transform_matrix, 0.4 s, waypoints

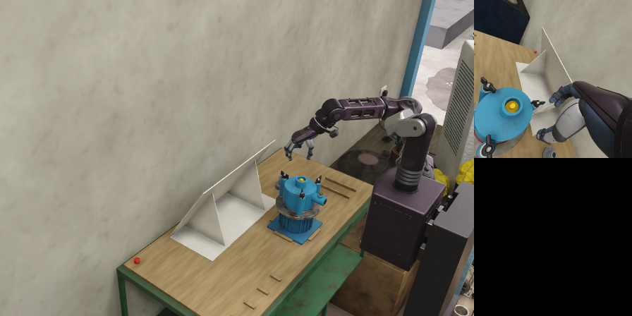R 465 -166 277, -1 1 -100, 76 65 0, 52, tips 13 7 105, 20 71 106, 5 72 105, -9 34 55, -18 33 50. Base. Camera -239 1192 1238, 49 -68 -54, -80 -60 5
matrix: -0.650 0.760 -0.006 0.465 0.760 0.650 0.005 -0.166 0.008 -0.001 -1.000 0.277; gripper: 0.052; thumb: 0.013 0.007 0.105; index: 0.020 0.071 0.106; middle: 0.005 0.072 0.105; ring: -0.009 0.034 0.055; little: -0.018 0.033 0.050
base: 0.000 0.000 0.000

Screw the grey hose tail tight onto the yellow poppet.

matrix: -0.650 0.760 -0.002 0.538 0.760 0.650 0.003 -0.237 0.004 0.000 -1.000 0.301; gripper: 0.034; thumb: 0.013 0.015 0.105; index: 0.020 0.062 0.106; middle: 0.005 0.063 0.105; ring: -0.009 0.034 0.056; little: -0.018 0.032 0.050
